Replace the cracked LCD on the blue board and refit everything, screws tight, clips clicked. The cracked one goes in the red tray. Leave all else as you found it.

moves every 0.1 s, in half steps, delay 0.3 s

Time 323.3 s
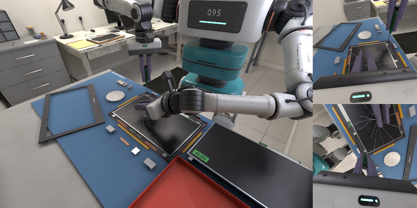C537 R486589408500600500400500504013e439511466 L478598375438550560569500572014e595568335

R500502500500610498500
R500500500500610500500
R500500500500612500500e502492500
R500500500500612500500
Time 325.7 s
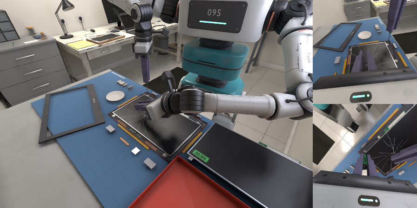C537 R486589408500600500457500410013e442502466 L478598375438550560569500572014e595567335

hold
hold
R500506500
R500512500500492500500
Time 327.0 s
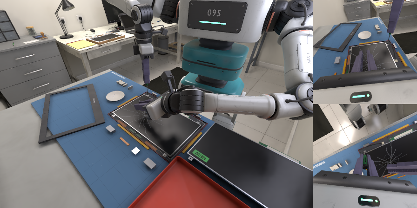C537 R486590408499600500542500409013e441503465 L478598375437550560569500572014e595567335

R500506502500388500500e497508505
R498506502500388498500
R498506500502388498500
R500506500502388500500e496508499
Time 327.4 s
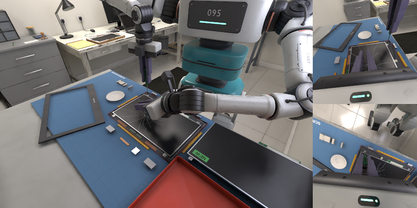C537 R486590408499600500595501470013e441505465 L478598375438550560569500572014e595568335

R500506500500388500500
R500506502500388500500
R500506500500388500500e498506500
R500506500500388500500
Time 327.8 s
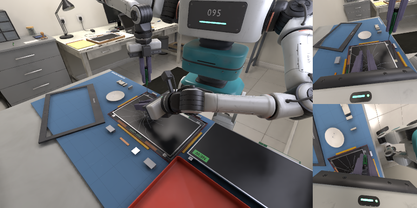C537 R486590408500600500586500550013e440507465 L478598375437550560569500572014e595567335

R500506500500388500500
R500506500500386500500e498508500
R498506500500386498500
R500506500500388498500
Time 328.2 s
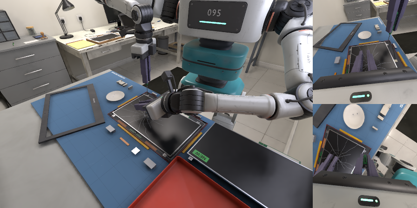C537 R486590408499600500521500598013e440509465 L478598375438550560569500572014e595568335

R500506500500388500500e498502502
R500506500500388500500
R500506500500388500500
R500506500500388500500
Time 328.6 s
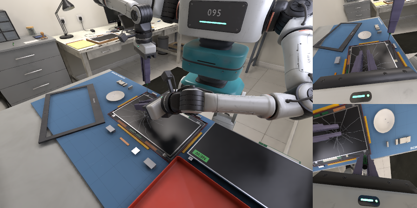C537 R486590408500600500441500581013e439509466 L478598375438550560569500572014e595568335

R500506500500388500500e498506500
R500506500500388500500
R500504500500396500500
R500498500500434500500
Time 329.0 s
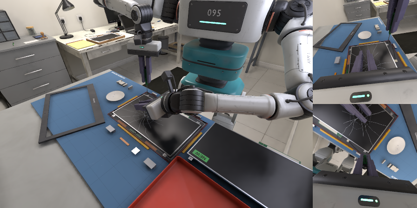C537 R486590408500600500401500510013e439511466 L478598375438550560569500572014e595568335

R500492500500482500500
R500492500500542500500e502488502
R500496500500588500500e502486502
R500500500500606500500
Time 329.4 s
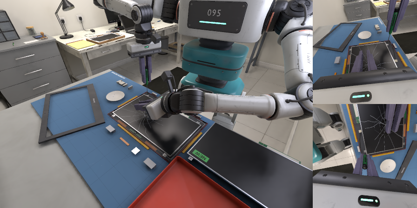C537 R486589408500600500411500454013e439512466 L478598375438550560569500572014e595568335

R500500500500610500500
R500500500500612500500e500490502
R500500500500612498500
R500500500500610500500
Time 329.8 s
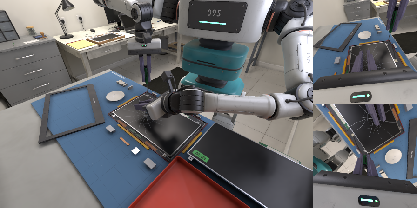C537 R486589408499600500401499515013e439510466 L478598375438550560569500572014e595568335

R500500500500610500500e502492500
R500500500500610500500
R500500500500612500500
R500500500498612500500e502492502
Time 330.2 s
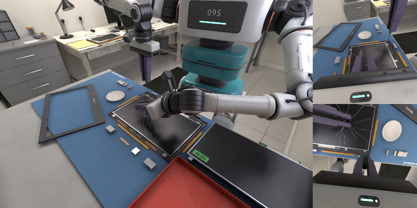C537 R486589408500600500454499589013e440508466 L478598375438550560569500572014e595568335

R500500500498610500500
R500500500500610500500
R500500500500612500500e504490497
R500500500500612500500
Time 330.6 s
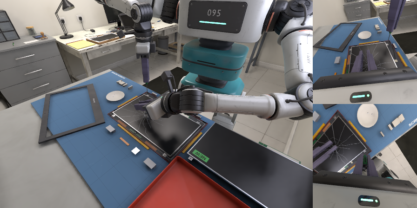C537 R486589408500600500525500597013e440507466 L478598375438550560569500572014e595567335

R500498500500610500500
R500500500500610500500e502488502
R500500500500612500500
R502500500500612500500
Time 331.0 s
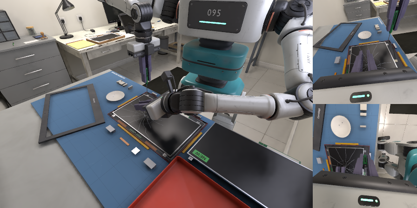C537 R486589408500600500589500546013e441505466 L478598375438550560569500572014e595568335

R500500500500610500500e504490499
R500500500500610500500
R500500500500612502500
R500500500500612502500e502488500
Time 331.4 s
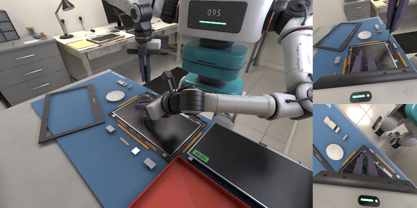C537 R486589408500600500594500465013e441503466 L478598375438550560569500572014e595568335

R500500500500610500500
R500500500500610500500e504486501
R500500500500612500500
R500498500500612500500
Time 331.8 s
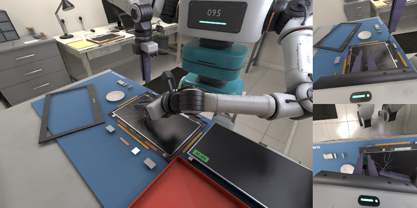C537 R486589408500600500537500407013e442501466 L478598375438550560569500572014e595568335

R500500500500602500500e506486497
R500500500500564500500
hold
R500500500500504500500
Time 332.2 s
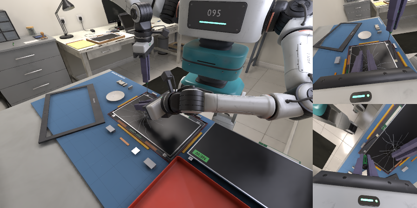C537 R486589408500600500456500410013e443498466 L478598375438550560569500572014e595568335

hold
hold
R500508500
R500514500500492500500
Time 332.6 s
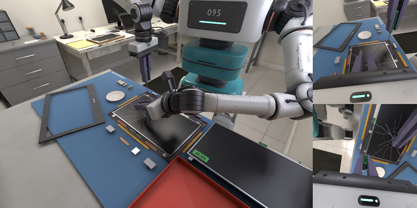C537 R486589408500600500440500420013e443498465 L478598375438550560569500572014e595567335

R500510502500454500500
R500506502500412500500
R500506500500392500500e496510501
R500506500500388500500
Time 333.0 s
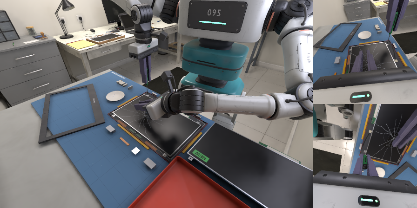C537 R486590408500600500445500416013e443499465 L478598375438550560569500572014e595567335

R500506500500388500500
R498506500500388500500e496512501
R498506500500388500500
R500506500500388500500
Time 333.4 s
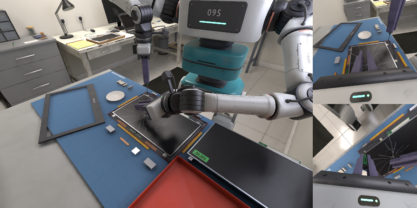C537 R486590408499600500521500402013e442501465 L478598375438550560569500572014e595568335

R500506500500388500500e496510501
R498506500500388500500
R498506500500388500500
R498506500500388500500e498510500
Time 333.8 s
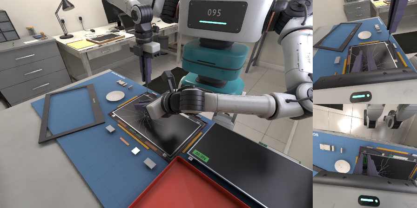C537 R486590408499600500586501450013e441503465 L478598375438550560569500572014e595567335

R500506500500388500500
R500506500500388500500
R500506500500386500500e498508500
R498506500500386498500
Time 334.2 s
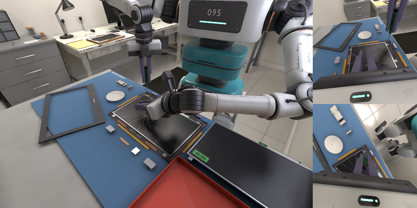C537 R486590408500600500595500530013e441505465 L478598375438550560569500572014e595568335

R500506500500388500500
R500506500500388500500e498506498
R500506500500388500500
R500506500502388500500
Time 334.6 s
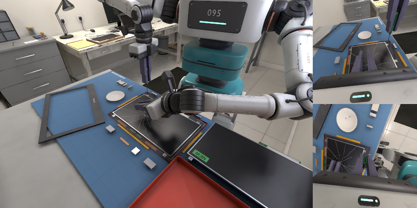C537 R486590408500600500541500591013e440507466 L478598375438550560569500572014e595568335

R500506500502388500500e496508501
R500506500500388500500
R500506502500388500500
R500506502500388500500e498506502
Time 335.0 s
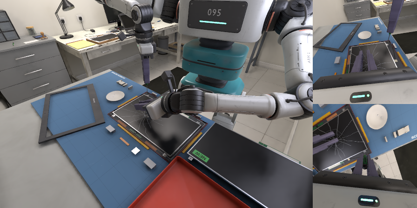C537 R486590408499600500460500592013e440508465 L478598375437550560569500572014e595568335

R498506500502388500500
R498506500502388500500
R498506500502388500500e498508498
R500504502500396500500
